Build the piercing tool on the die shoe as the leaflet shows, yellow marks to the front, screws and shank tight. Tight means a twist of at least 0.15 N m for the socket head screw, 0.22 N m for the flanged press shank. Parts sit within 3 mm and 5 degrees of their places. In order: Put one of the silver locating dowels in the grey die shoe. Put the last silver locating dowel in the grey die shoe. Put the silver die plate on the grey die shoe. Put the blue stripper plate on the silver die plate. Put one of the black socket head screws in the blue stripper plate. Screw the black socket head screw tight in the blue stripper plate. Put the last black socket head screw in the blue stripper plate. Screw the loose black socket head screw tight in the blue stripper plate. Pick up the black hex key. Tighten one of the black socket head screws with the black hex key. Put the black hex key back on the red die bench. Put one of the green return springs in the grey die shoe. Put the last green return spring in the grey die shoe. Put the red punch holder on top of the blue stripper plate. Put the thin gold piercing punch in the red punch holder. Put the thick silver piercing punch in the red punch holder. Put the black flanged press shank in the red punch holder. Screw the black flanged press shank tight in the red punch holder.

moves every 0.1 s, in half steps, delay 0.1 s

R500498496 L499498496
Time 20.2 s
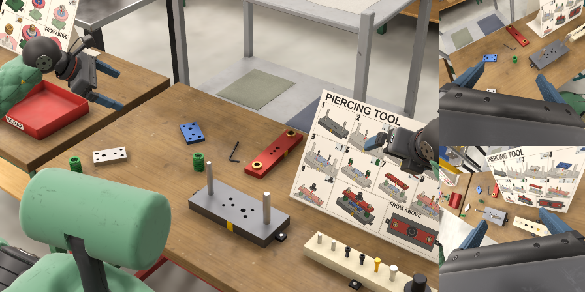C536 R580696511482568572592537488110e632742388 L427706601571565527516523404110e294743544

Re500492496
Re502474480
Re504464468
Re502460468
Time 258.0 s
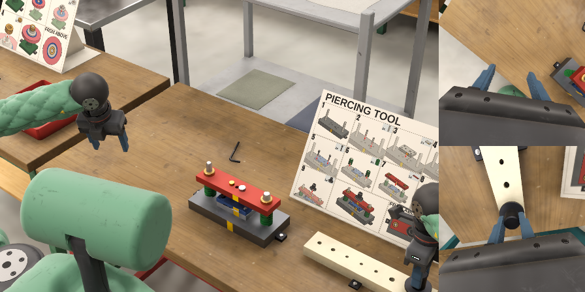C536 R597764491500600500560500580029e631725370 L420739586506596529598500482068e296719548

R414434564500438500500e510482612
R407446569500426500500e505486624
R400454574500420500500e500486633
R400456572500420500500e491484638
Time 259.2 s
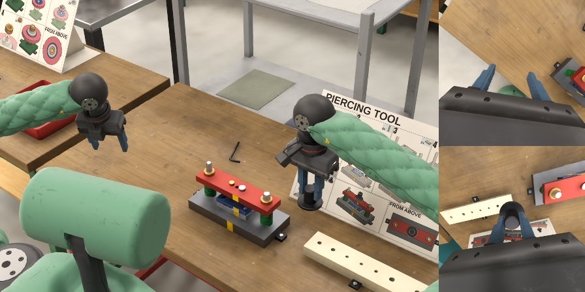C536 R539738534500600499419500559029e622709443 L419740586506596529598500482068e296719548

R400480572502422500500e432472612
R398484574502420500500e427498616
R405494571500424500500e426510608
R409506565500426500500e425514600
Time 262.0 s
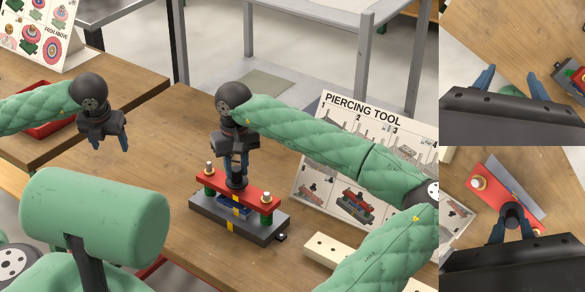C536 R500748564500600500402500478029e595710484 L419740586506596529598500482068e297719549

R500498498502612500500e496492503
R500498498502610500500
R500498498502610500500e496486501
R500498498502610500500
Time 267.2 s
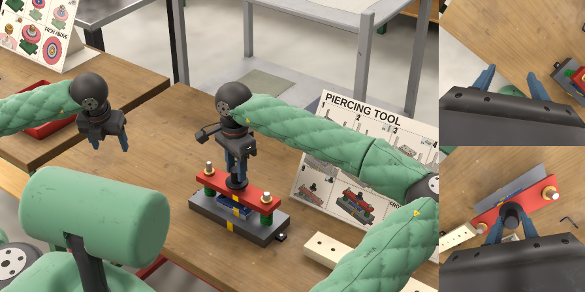C536 R499748564500600500435500576037e595705483 L419740586506596529598500482068e296718549

R500498498500386500500
R500498498500386500500e493514509
R500498496500384500500
R502496496500386500500
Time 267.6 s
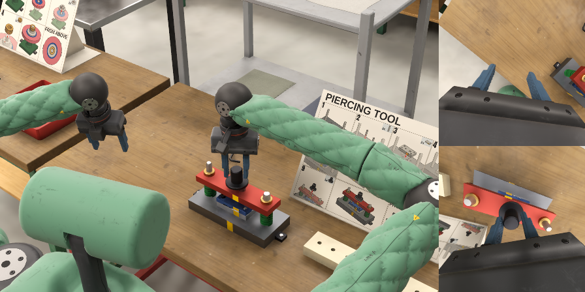C536 R499748564500600500400500503037e595709484 L419740586506596529598500482068e296719549

R502496496500386500500
R500496498500420500500
R500498498500464498500
hold
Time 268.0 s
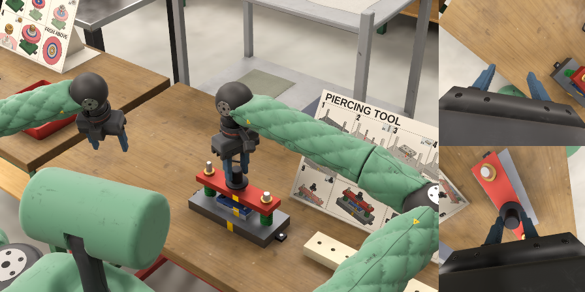C536 R499748564500600499420499440037e595712484 L419740586506596529598500482068e297719549

hold
R500496496500514500482
R500496496502534500500
R500498496502566500500
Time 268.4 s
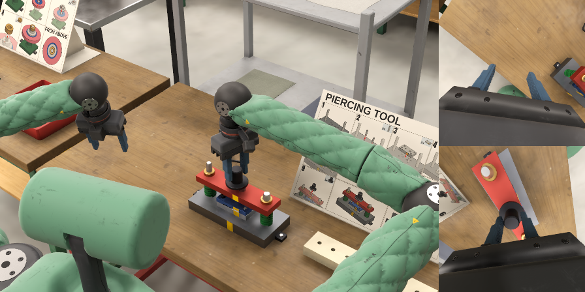C536 R499748564500600499417500444037e595712484 L419740586506596529598500482068e297719549

R500498496500596502500
R500498496500610502500e496490503
R499498496500612500500
R499498496500614500500
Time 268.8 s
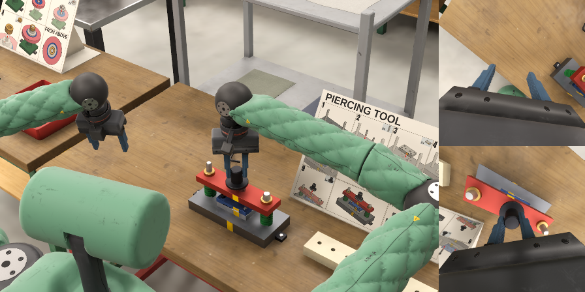C536 R500748564500600500400500509029e595710484 L419740586506596529598500482068e297719549

R499498496500614500500
R499498496500614500500e496484501
R499498496500612500500
R498498498500612500500
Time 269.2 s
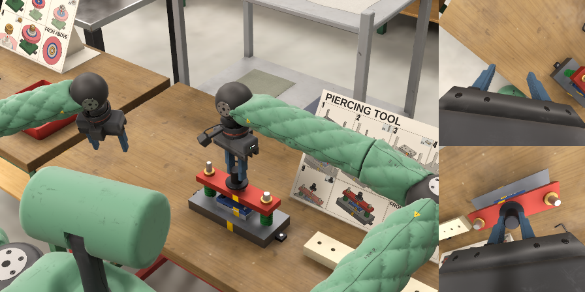C536 R500748564500600500440500580029e595706483 L419740586506596529598500482068e296718549

R498498498500612500500
R498498498500612500500e494484503
R498498498500612500500
R498498498500610500500
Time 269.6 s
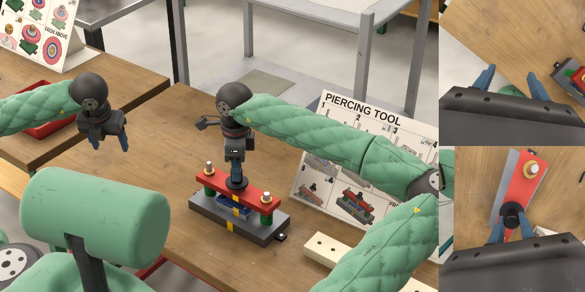C536 R500748564500600500517500598029e595702482 L419740586506596529598500482068e296719549

R498498498500612500500
R498498498500612500500e492478503
R498498498500612500500
R498498498500612498500
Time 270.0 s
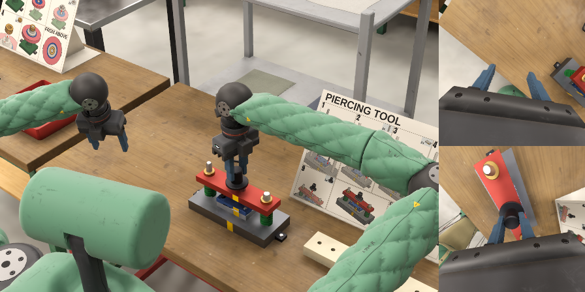C536 R500748564500600500584500555029e595697481 L419740586506596529598500482068e296719549

R498498498500612500500
R498498498500612500500
R498498498500614500500e487476504
R500498498500614500500
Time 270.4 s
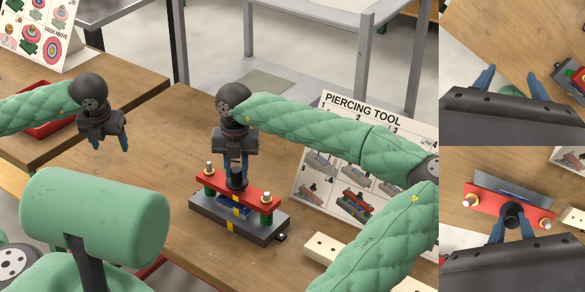C536 R500748564500600500597500476029e594692480 L419740586506596529598500482068e296719549

R500498498500612500500
R500498498500614500500
R500498498500614500500e486470502
R500498498500612500500
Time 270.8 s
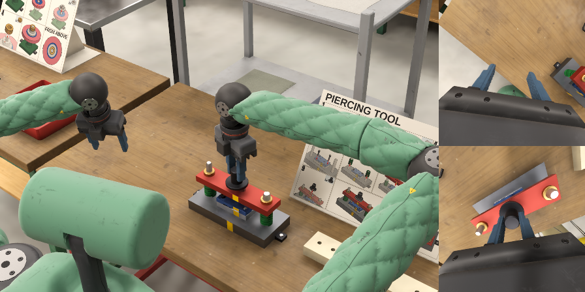C536 R499748564500600500549500413029e593686479 L419740586506596529598500482068e296719549

R500498498500614500500
R500498498500610500500
R500498498500580500500
R500498496500536500500
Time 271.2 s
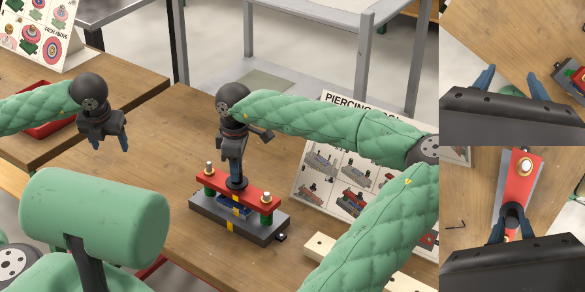C536 R499749564500600500471500404029e591678478 L419740586506596529598500482068e297719549

hold
hold
R500498496500496500515
R500498496500486500508
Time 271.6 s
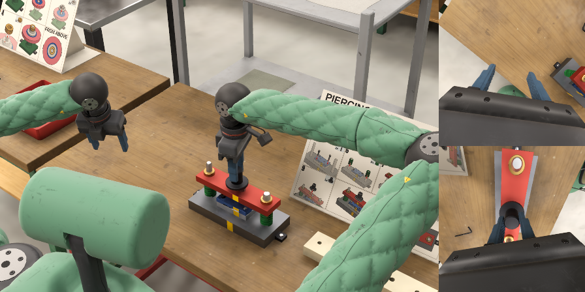C536 R499749564500600500464500407029e590677478 L419740586506596529598500482068e297719549

R500498496500448500500
R500496498500410500500
R500496498500388500500e502538516
R502498498500386500500
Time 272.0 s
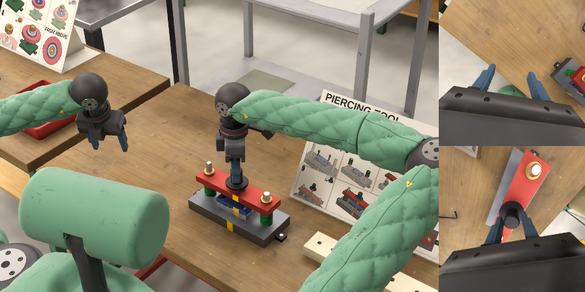C536 R499748564500600500509500400037e592680478 L419740586506596529598500482068e297719549

R500498498500384500500
R500498496500386500500
R500496496502386500500
R500496496502386500500e501532512
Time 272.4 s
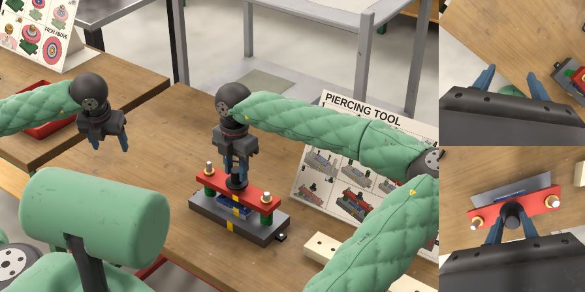C536 R499749564500600500580500440037e593687480 L419740586506596529598500482068e297719549

R500498496500384500500
R500498498500384500500
R500498498500386500500
R500496498500386500500
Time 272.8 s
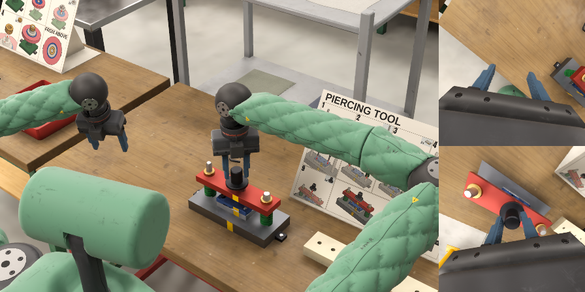C536 R499749564500600500598500518037e594693481 L419740586506596529598500482068e296718549

R500498496500384500500e497528512
R500498496500384500500
R500496496500384500500
R500498498500384500500
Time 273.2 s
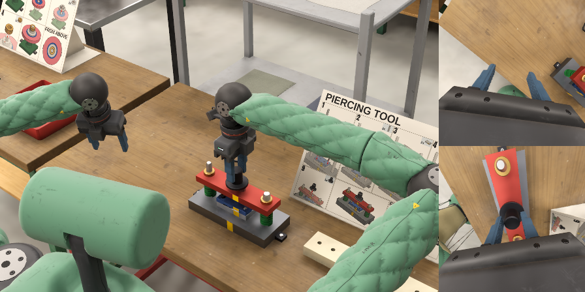C536 R499748564500600500552500586037e595698482 L419740586506596529598500482068e297719549

R500498498500386500500
R500496498500388500500e497524510
R500498496500388500500
R500496496500384500500
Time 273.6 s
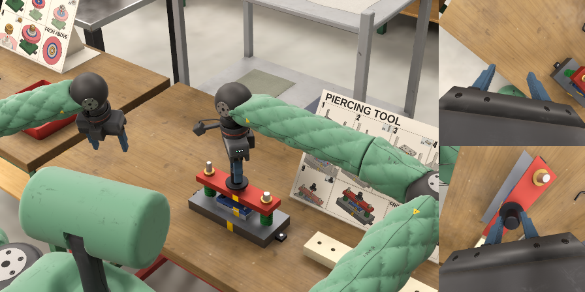C536 R499749564500600500472500596037e595704483 L419740586506596529598500482068e297719549

R500498496500384500500
R500498498500384500500e495522509
R500498498500386500500
R500496498500388500500
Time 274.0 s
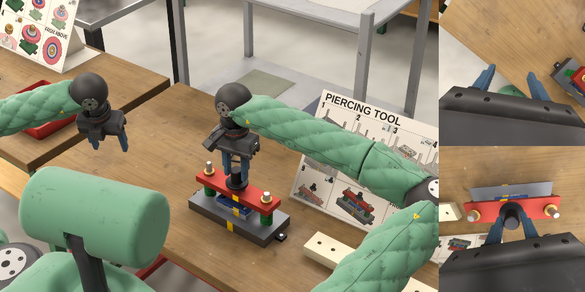C536 R499749564500600500410500543037e595708483 L419740586506596529598500482068e296718549

R500498496500386500500
R500498496500386500500
R500498496500388500500e495516507
R502496498500418500500
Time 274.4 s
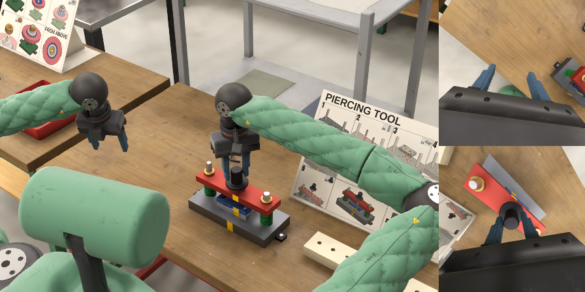C536 R499749564500600500407500462037e595712484 L419740586506596529598500482068e296718549

R502496498500462500500
hold
hold
R500498496500514500482
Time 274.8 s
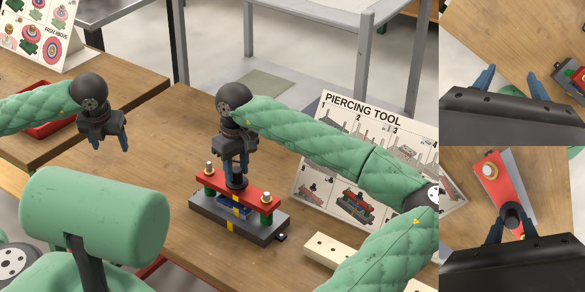C536 R499749564500600500421500439037e595712484 L419740586506596529598500482068e296718549

R500498496500534500500
R500498496500566500500
R500496496500596500500
R500496496500610498500
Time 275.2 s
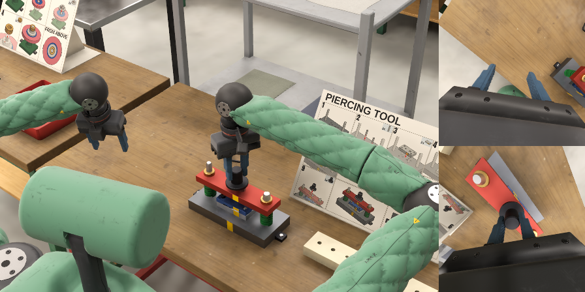C536 R499749564500600500405500469030e595712484 L419740586506596529598500482068e296718549

R500496496500612498500e494482503
R500496496500612500500
R500496496500612500500
R499496496500614500500
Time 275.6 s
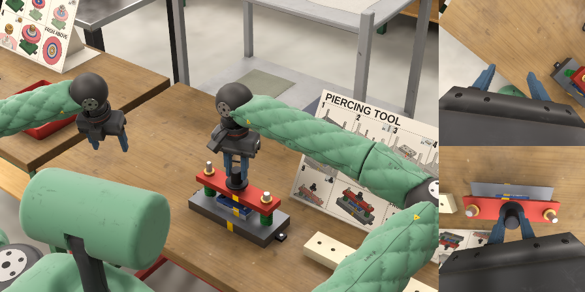C536 R500749564500600500413500549029e595708483 L419740586506596529598500482068e297719549

R499496496500612500500
R499496496500612500500e494480503
R499496496500614500500
R498496498500614500500
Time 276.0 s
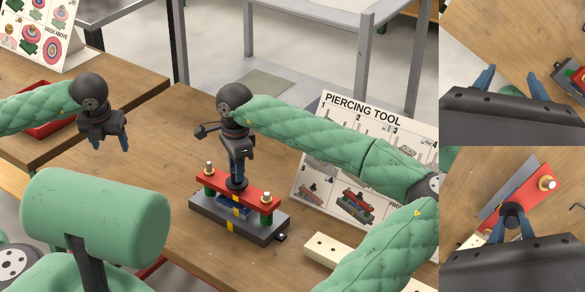C536 R500749564500600500476500597029e595704483 L419740586506596529598500482068e297719549

R498496498500612500500
R498496498500612500500
R498496498500612500500
R498496498500612500500e489476505
